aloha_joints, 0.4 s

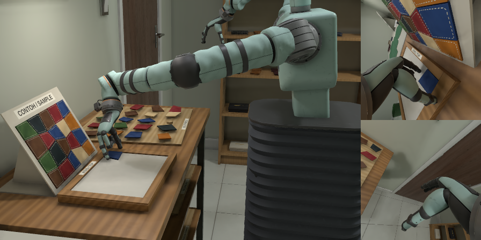R joints 32 142 -25 140 102 -51 90, 361 -377 274, 0 0 -100, 91 -42 0, 81, tips 13 -10 103, 18 89 104, 3 90 105. L joints 74 42 -74 57 105 -131 154, 561 337 35, -31 1 -95, -13 -99 3, 45, tips 13 1 104, 12 -78 105, 5 -36 58. Torso joints 250. Base. Camera 146 1393 486, 19 -93 -30, -98 -20 0
[1.288, 0.732, -1.284, 0.997, 1.830, -2.282, 2.687, 0.56, 0.013, 0.001, 0.104, 0.012, -0.078, 0.105, 0.005, -0.036, 0.058, 0.557, 2.472, -0.443, 2.439, 1.781, -0.893, 1.576, 1.00, 0.013, -0.010, 0.103, 0.018, 0.089, 0.104, 0.003, 0.090, 0.105, 0.250, 0.000, 0.000, 0.000]

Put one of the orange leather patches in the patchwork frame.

[1.295, 0.738, -1.285, 1.004, 1.843, -2.293, 2.694, 0.57, 0.013, 0.001, 0.104, 0.012, -0.079, 0.105, 0.005, -0.037, 0.062, 0.558, 2.472, -0.443, 2.439, 1.781, -0.892, 1.575, 1.00, 0.013, -0.010, 0.103, 0.018, 0.089, 0.104, 0.003, 0.090, 0.105, 0.250, 0.000, 0.000, 0.000]
